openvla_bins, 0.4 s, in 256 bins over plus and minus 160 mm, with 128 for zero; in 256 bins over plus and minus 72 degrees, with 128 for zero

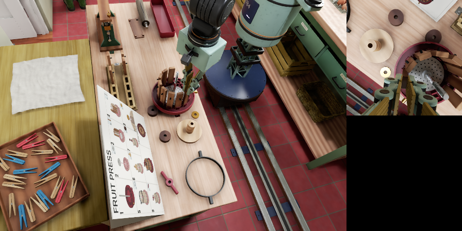R 59 -106 828, -10 49 87, -70 -66 29, 9. Camera 816, 11 -49 -87

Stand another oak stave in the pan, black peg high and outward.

128 129 131 128 128 128 1
